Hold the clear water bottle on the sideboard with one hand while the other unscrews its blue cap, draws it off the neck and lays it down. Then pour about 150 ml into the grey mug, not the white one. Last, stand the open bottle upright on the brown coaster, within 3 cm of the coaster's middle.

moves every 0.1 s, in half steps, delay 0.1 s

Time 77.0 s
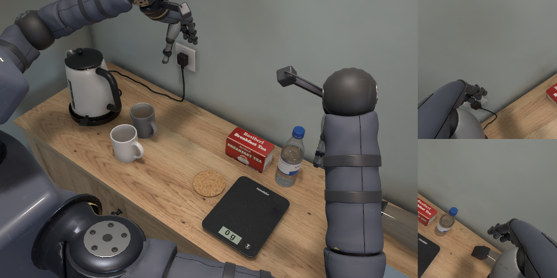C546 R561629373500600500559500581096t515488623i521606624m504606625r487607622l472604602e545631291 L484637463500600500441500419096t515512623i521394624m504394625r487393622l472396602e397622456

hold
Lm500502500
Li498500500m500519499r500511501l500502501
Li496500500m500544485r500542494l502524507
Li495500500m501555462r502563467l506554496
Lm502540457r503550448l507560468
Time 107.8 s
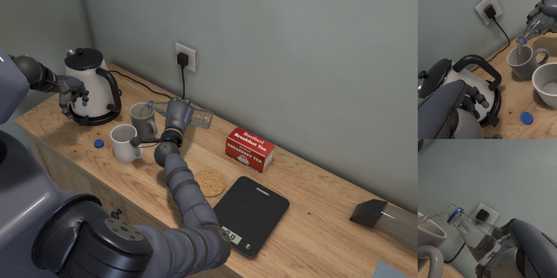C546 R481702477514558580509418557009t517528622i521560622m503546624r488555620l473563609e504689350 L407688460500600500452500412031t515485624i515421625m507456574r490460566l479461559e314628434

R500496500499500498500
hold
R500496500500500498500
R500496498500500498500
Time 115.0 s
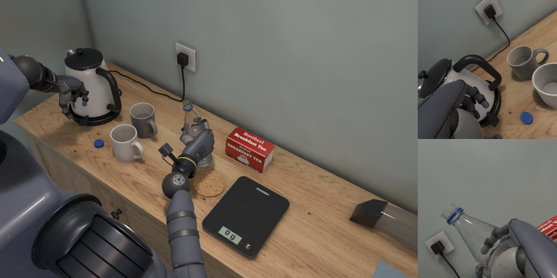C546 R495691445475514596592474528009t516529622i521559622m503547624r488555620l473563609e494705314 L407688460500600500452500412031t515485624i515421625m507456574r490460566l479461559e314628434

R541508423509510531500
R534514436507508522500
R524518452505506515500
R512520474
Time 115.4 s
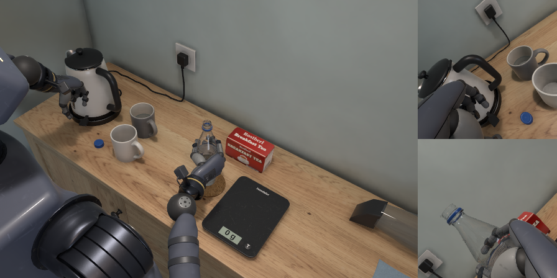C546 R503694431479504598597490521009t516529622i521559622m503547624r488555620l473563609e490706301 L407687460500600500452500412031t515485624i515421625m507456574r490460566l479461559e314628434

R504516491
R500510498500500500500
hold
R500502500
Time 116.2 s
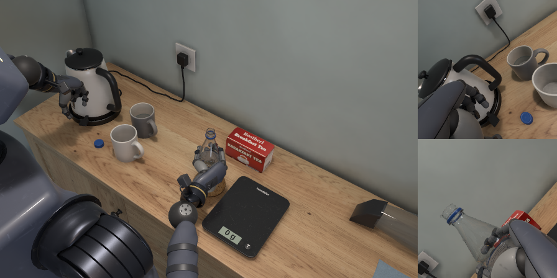C546 R503696430479503598597491521009t516529622i521559622m503547624r488555620l473563609e488706299 L407687460500600500452500412031t515485624i515421625m507456574r490460566l479461559e314628434

R496502491509500498500t501521494i500493499r500501501
R496504491509500498500t501516496i500494499m502495498e458508496
Rt500506499i500497499m500498499r500499500e467506498
Rt499500500i500500499m499500500r500500499l500501500
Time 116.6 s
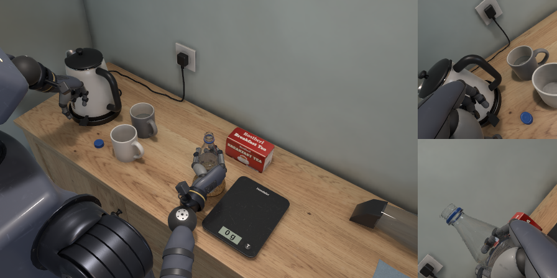C546 R503696428479497598597488520012t517527622i520561623m504547625r488556621l473563609e481708298 L407687460500600500452500412031t515485624i515421625m507456574r490460566l479461559e314628434

Rt499500499i500501499m499501499r500502499l500502500
Rt499500500i500502500m499502499r500504500l500504500
Rt499499500i500503501m499503499r500505500l500505500
Rt498490501i500515502m498519499r500512501l500512500
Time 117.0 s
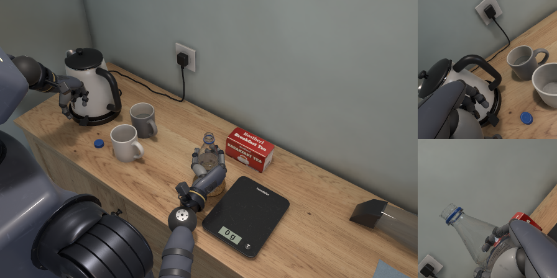C546 R503696428479497598597488520022t517522623i521566623m502551624r488559620l473567609e480708298 L407688460500600500452500412031t515485624i515421625m507456574r490460566l479461559e314628434

Rt497479501i500527501m498536500r499525502l499519501
Rt498468499i500538498m500533501r499528501l499522499
Rt500474499i500536495m501528502r500524501l500521495
Ri500515498m500523501r501521501l500515494
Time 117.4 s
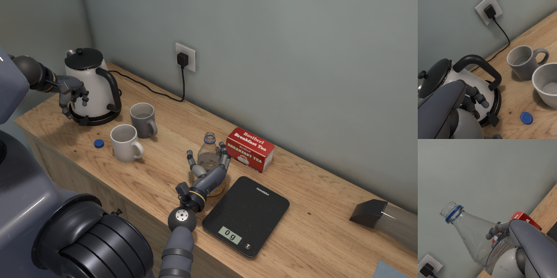C546 R503696428479497598597488520091t515491623i521607623m501588626r487590622l472593608e480708298 L407688460500600500452500412031t515485624i515421625m507456574r490460566l479461559e314628434

Rt500496500i500500501m502518500r501516500l500512494
Ri500493503r501511499l499506497
Rm502504499r500505499
hold
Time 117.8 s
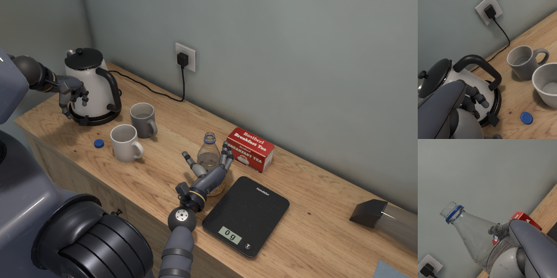C546 R503696428479497598597488520096t515487623i521606624m503606626r488606622l472604602e480708298 L407687460500600500452500412031t515485624i515421625m507456574r490460566l479461559e314628434

Rm501500500
hold
hold
Ri501500500
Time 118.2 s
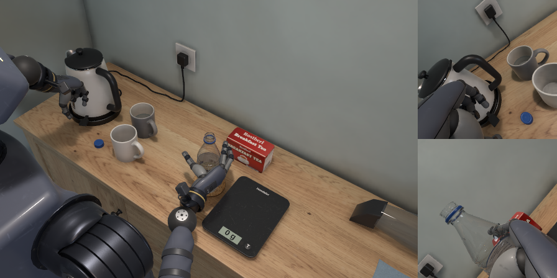C546 R503696428479497598597488520096t515487623i521606624m504606625r487607622l472604602e480708298 L407687460500600500452500412031t515485624i515421625m507456574r490460566l479461559e314628434

hold
hold
hold
Ri500502499
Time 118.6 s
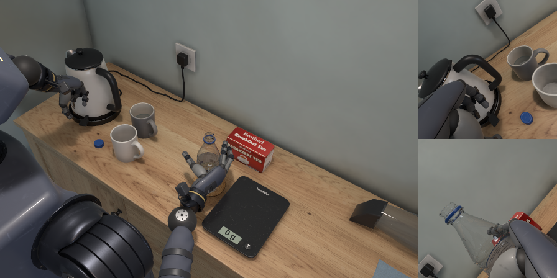C546 R503696428479497598597488520096t515487623i521604625m504606626r487607622l472604602e480708298 L407688460500600500452500412031t515485624i515421625m507456574r490460566l479461559e314628434

hold
hold
Ri500504499
hold
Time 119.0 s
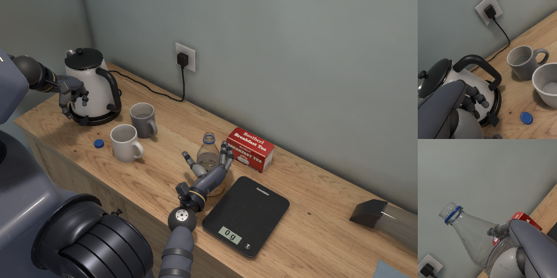C546 R503696428479497598597488520096t515487623i521604625m504606626r487607622l472604602e480708298 L407688460500600500452500412031t515485624i515421625m507456574r490460566l479461559e314628434

Ri500504499
Ri499500500
hold
Ri500499500
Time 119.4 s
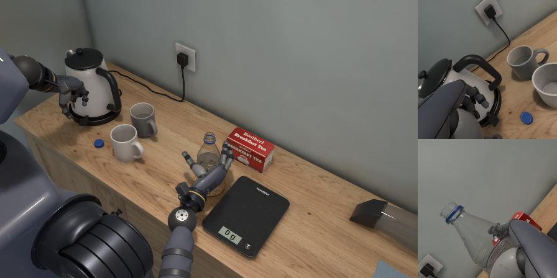C546 R503696428479497598597488520096t515487623i521606624m504606626r487607622l472604602e480708298 L407688460500600500452500412031t515485624i515421625m507456574r490460566l479461559e314628434

hold
hold
hold
Ri500504499
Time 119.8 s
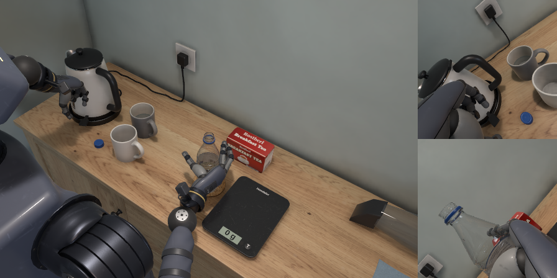C546 R503696428479497598597488520096t515487623i521602625m504606626r487607622l472604602e480708298 L407687460500600500452500412031t515485624i515421625m507456574r490460566l479461559e314628434

Rt500501500i500505498
Ri500505498
Ri500501500
hold
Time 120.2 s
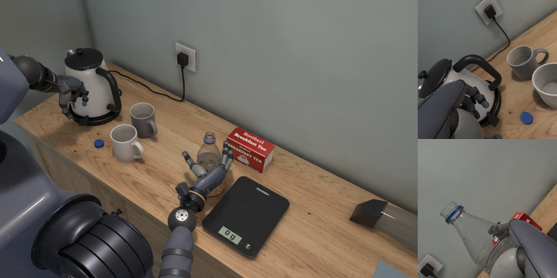C546 R503696428479497598597488520096t515488623i521607623m504606626r487607622l472604602e480708298 L407688460500600500452500412031t515485624i515421625m507456574r490460566l479461559e314628434

hold
hold
hold
R500500498t500499500
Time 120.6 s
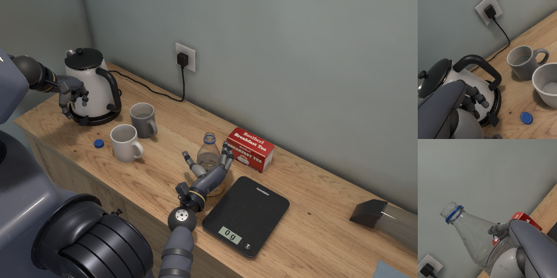C546 R503696428479497598597488520096t515488623i521606624m504606626r487607622l472604602e480708298 L407688460500600500452500412031t515485624i515421625m507456574r490460566l479461559e314628434

R503498488
R507496473
R509494455
R512494439
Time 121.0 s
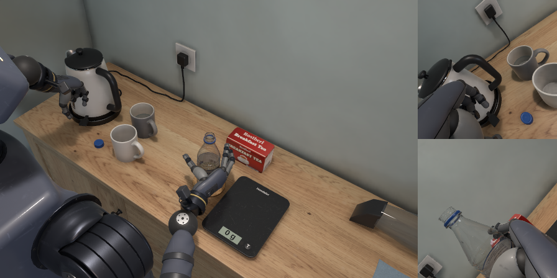C546 R504696422479497598597488520096t515487623i521606624m504606626r487607622l472604602e480707292 L407688460500600500452500412031t515485624i515421625m507456574r490460566l479461559e314628434

R514490433
R514486433
R515470436
R514452440
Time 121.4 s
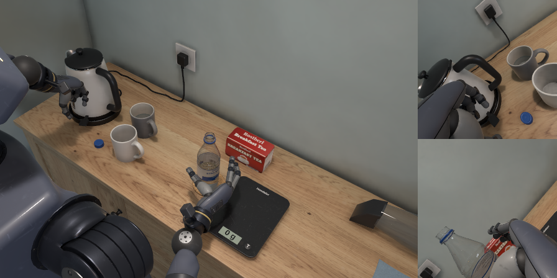C546 R507692408479497598597488520096t515487623i521606624m504606626r487607622l472604602e482701278 L407688460500600500452500412031t515485624i515421625m507456574r490460566l479461559e314628434

R511434447
R508428457
R507444471
R504468482
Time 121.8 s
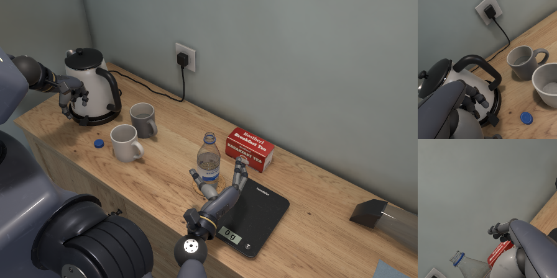C546 R509679398479497598597488520096t515487623i521606624m504606626r487607622l472604602e493692268 L407687460500600500452500412031t515485624i515421625m507456574r490460566l479461559e314628434

R502486492
hold
hold
hold
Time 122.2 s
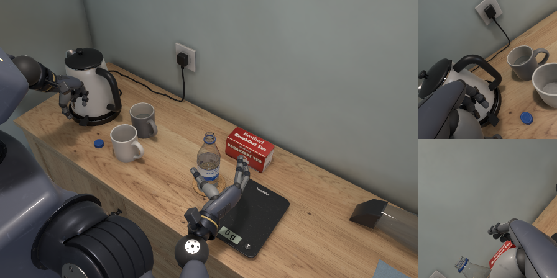C546 R509677397479497598597488520096t515487623i521606624m504606626r487607622l472604602e494691267 L407688460500600500452500412031t515485624i515421625m507456574r490460566l479461559e314628434

hold
hold
hold
hold
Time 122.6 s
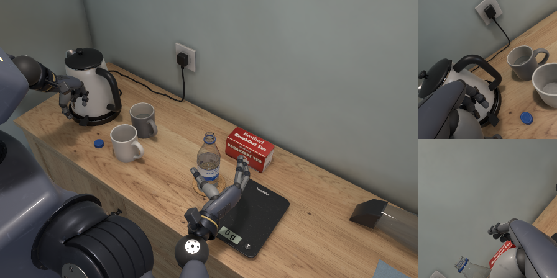C546 R509677397479497598597488520096t515487623i521606624m504606626r487607622l472604602e494691267 L407687460500600500452500412031t515485624i515421625m507456574r490460566l479461559e314628434

hold
hold
hold
hold
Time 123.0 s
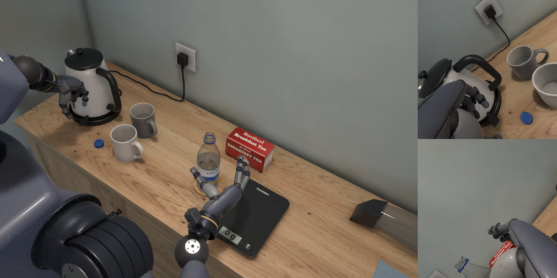C546 R509677397479497598597488520096t515487623i521606624m504606626r487607622l472604602e494691267 L407687460500600500452500412031t515485624i515421625m507456574r490460566l479461559e314628434

hold
hold
hold
hold
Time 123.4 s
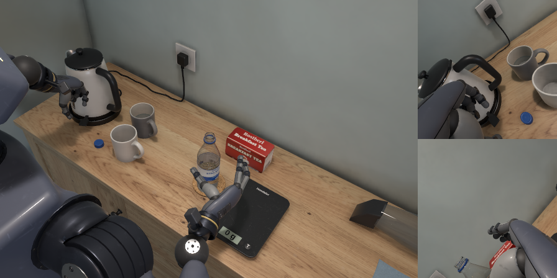C546 R509677397479497598597488520096t515487623i521606624m504606626r487607622l472604602e494691267 L407687460500600500452500412031t515485624i515421625m507456574r490460566l479461559e314628434

hold
hold
hold
hold
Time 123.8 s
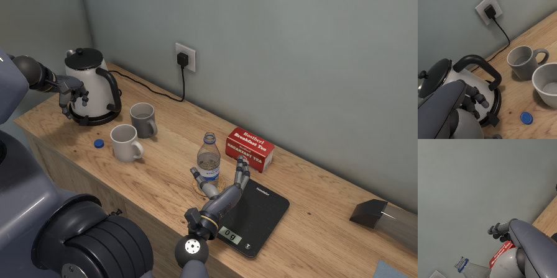C546 R509677397479497598597488520096t515487623i521606624m504606626r487607622l472604602e494691267 L407687460500600500452500412031t515485624i515421625m507456574r490460566l479461559e314628434

hold
hold
hold
hold
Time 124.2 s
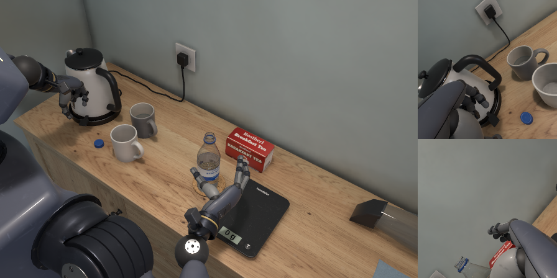C546 R509677397479497598597488520096t515487623i521606624m504606626r487607622l472604602e494691267 L407687460500600500452500412031t515485624i515421625m507456574r490460566l479461559e314628434

hold
hold
hold
hold
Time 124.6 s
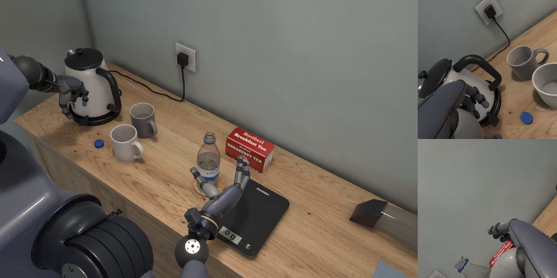C546 R509677397479497598597488520096t515487623i521606624m504606626r487607622l472604602e494691267 L407687460500600500452500412031t515485624i515421625m507456574r490460566l479461559e314628434

hold
hold
hold
hold
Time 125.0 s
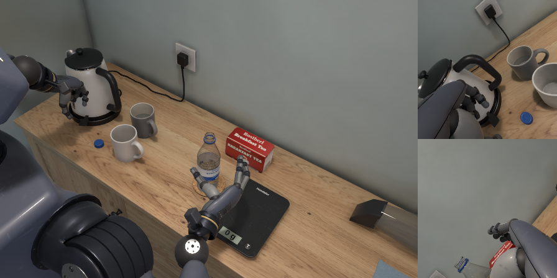C546 R509677397479497598597488520096t515487623i521606624m504606626r487607622l472604602e494691267 L407687460500600500452500412031t515485624i515421625m507456574r490460566l479461559e314628434

hold
hold
hold
hold
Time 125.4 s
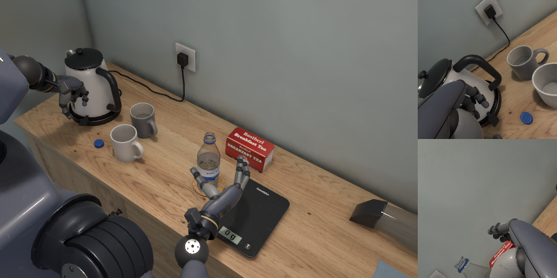C546 R509677397479497598597488520096t515487623i521606624m504606626r487607622l472604602e494691267 L407687460500600500452500412031t515485624i515421625m507456574r490460566l479461559e314628434

hold
hold
hold
hold
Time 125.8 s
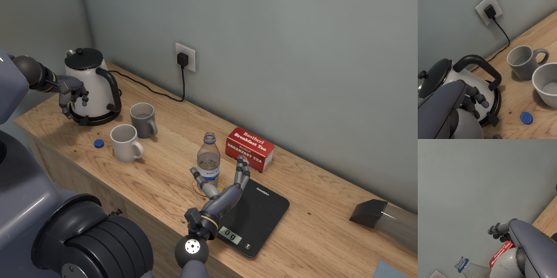C546 R509677397479497598597488520096t515487623i521606624m504606626r487607622l472604602e494691267 L407687460500600500452500412031t515485624i515421625m507456574r490460566l479461559e314628434

hold
hold
hold
hold
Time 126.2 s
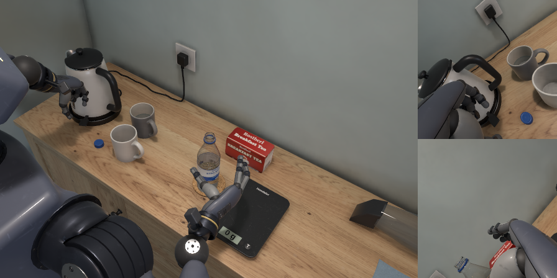C546 R509677397479497598597488520096t515487623i521606624m504606626r487607622l472604602e494691267 L407687460500600500452500412031t515485624i515421625m507456574r490460566l479461559e314628434

hold
hold
hold
hold
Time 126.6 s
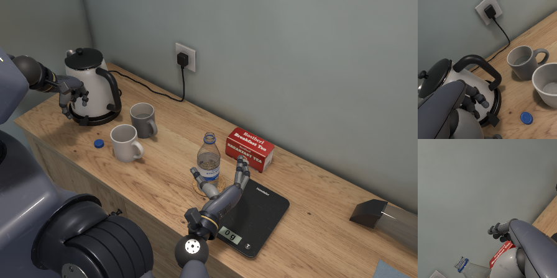C546 R509677397479497598597488520096t515487623i521606624m504606626r487607622l472604602e494691267 L407687460500600500452500412031t515485624i515421625m507456574r490460566l479461559e314628434

done
